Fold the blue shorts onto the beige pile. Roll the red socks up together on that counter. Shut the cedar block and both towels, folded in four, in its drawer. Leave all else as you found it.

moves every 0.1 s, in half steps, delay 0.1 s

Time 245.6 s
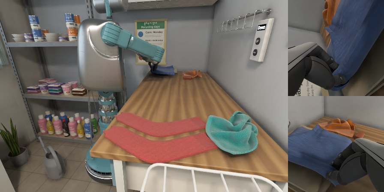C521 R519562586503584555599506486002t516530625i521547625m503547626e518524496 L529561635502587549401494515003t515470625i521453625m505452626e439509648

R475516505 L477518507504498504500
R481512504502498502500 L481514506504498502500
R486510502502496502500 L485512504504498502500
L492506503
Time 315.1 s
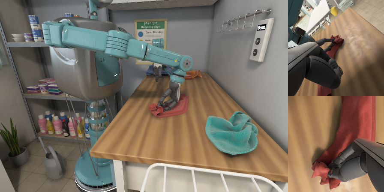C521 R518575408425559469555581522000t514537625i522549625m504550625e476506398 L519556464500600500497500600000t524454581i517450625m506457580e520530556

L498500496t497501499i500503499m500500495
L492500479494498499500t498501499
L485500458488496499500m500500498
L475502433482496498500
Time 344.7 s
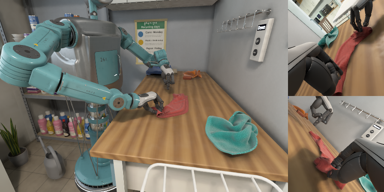C521 R514576404550582528571443540002t514535625i520553626m501553626e419515352 L535566455507598480464521591000t521456580i518452625m506456575e512541556

Ri497472486m504485492
hold
Rm500484491
hold
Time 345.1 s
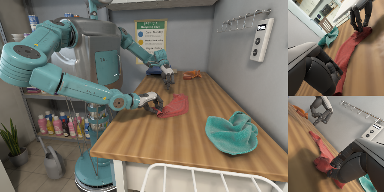C521 R515576404550582528571443540002t516536625i522552626m507554627e419515352 L535566455507598480464521591000t521456580i518452625m506456575e512541556

hold
Rm502483491
Rt505538481
hold
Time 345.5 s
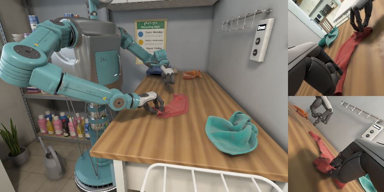C521 R515576404550582528571443540002t515535625i522552626m503553627e419515352 L535566455507598480464521591000t521456580i518452625m506456575e512541556

hold
R502500502497500506500
R506492505494500513500
R509480507490500519500
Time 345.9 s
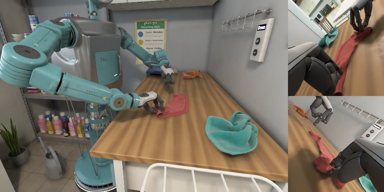C521 R515576404548584527573445541002t515535625i522552626m504553627e419516352 L535566455507598480464521591000t521456580i518452625m506456575e512541556

R511472507487500523500
R513470506485500524500
R517470508485498524500
R519472510485496526500
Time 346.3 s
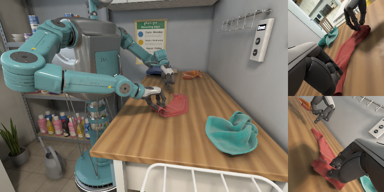C521 R517571406533593519580462546002t515535625i522552626m504553627e421519354 L535566455507598480464521591000t521456580i518452625m506456575e512541556

R523474513485496526500
R525478513485496524500
R525480513485496523500
R521484512488496519500
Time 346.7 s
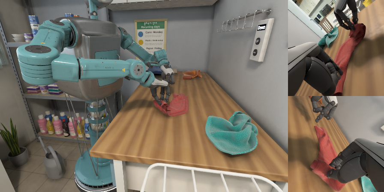C521 R521566408515599509584483551002t515534625i522551626m504552627e433514356 L535566455508598480464521591000t521456580i518452625m506456575e512541556

R517490510492496515500
R509496505
hold
hold
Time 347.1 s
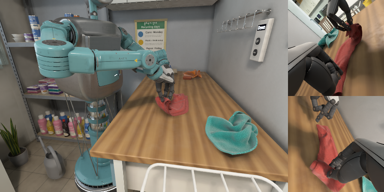C521 R524564409506600504584493554002t515534625i521551626m504552627e439512358 L535566455507598480464521591000t521456580i518452625m506456575e512541556

hold
R500500500
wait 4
R504500502495500508500
R508500505490498513500
R513498508486496519500
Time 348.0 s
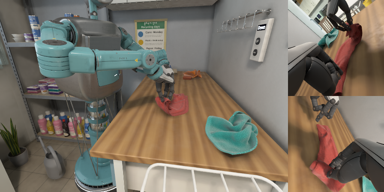C521 R524564410503600502584497554002t515534625i521551626m504552627e442511359 L535566455507598480464521591000t521456580i518452625m506456575e512541556

R515500508481496524500
R515500510481494526500
R515500512481494528500
R515500510481494528500
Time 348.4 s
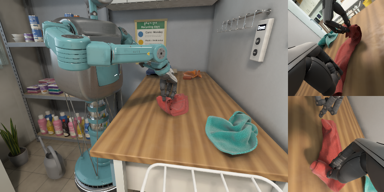C521 R526564411486598489581518556002t515534625i521551626m504552626e454507367 L535566455507598480464521591000t521456580i518452625m506456575e512541556

R517500510479494526500
R517500510479496526500
R515500510481496526500
R515502510481494526500
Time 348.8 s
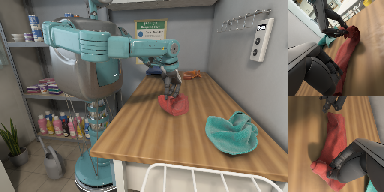C521 R529564412467591474573542554002t515533625i521550626m504551626e466503379 L535566455507598480464521591000t521456580i518452625m506456575e512541556

R515502510481494526500
R513502510484496520500
R509500507488498515500
R504500502493498507500
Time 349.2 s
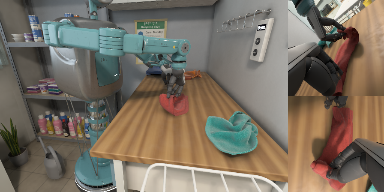C521 R531564414454580462562560551002t515533625i521550626m504551626e475502393 L535566455507598480464521591000t521456580i518452625m506456575e512541556

hold
hold
hold
hold
hold
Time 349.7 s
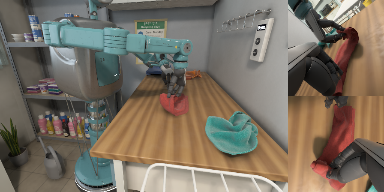C521 R531564414453579460561562550002t516533625i521550626m504551626e475502394 L535566455507598480464521591000t521456580i518452625m506456575e512541556

R504500502500498500500
R508500505
R511502509500496500500
R513504513500492500500
R515504514500492500500
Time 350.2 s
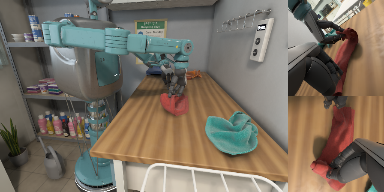C521 R533564415454579459560562551002t516533625i521550626m504551626e477502398 L535566455507598480464521591000t521456580i518452625m506456575e512541556

R515504512500492500500
R515506512500492500500
R513506512502492498500
R513506512502492496500
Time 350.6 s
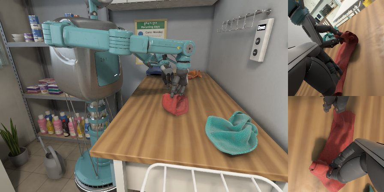C521 R536565418456579457556562555002t516533625i521550626m504551626e478503404 L535566455507598480464521591000t521456580i518452625m506456575e512541556

R513508510504492496500t504541480
R511512511504492496500
R509512511505492494500
R507510509505492494500
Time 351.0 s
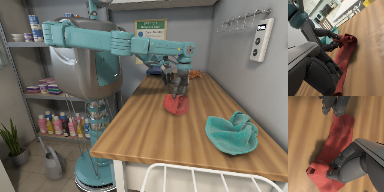C521 R539567420461581457555558560002t516533625i521550626m504551626e479504406 L535566455507598480464521591000t521456580i518452625m506456575e512541556

R506508505
hold
R502502500500498500500
R500500500
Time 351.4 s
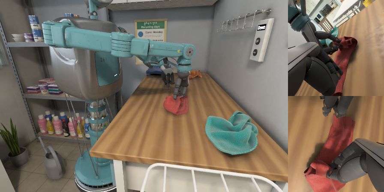C521 R540569421463583457554556563002t516533625i521550626m504551626e479505407 L535566455507598480464521591000t521456580i518452625m506456575e512541556

hold
hold
R502500504
R503502506502498500500
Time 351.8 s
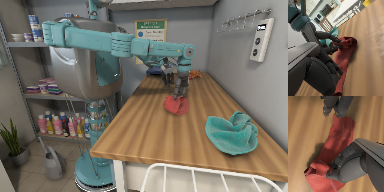C521 R540569422464583457553556563002t516533625i521550626m504551626e479505407 L535566455507598480464521591000t521456580i518452625m506456575e512541556

R505506511502494498500
R505508511502492498500
R505510511502492498500
R505510509502492498500
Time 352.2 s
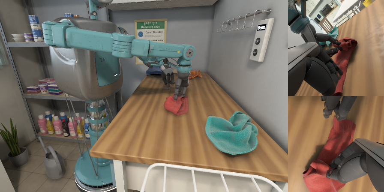C521 R541570424467584457551554567002t516533625i521550626m504551626e479506409 L535566455507598480464521591000t521456580i518452625m506456575e512541556

R503512506
R502514504502494498500
R502512502
R500508500500496500500
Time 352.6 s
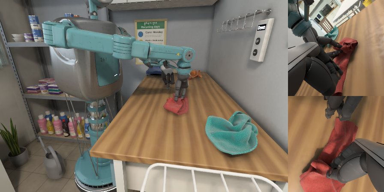C521 R542573425470585457549553569002t516533625i521550626m504550626e479507410 L535566455507598480464521591000t521456580i518452625m506456575e512541556

R500506502500498500500
hold
hold
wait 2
R498498498t504540481
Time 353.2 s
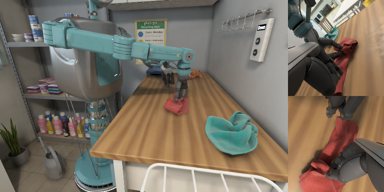C521 R542574425470585457548553570002t516533625i521550626m504550626e479508411 L535566455507598480464521591000t521456580i518452625m506456575e512541556

R498498496t502531487i498483492m500493495
R497496494t500512495i499501498m500505498
Rt499498499i500513501m500513500
R498498498t499495499i500513499m500513500
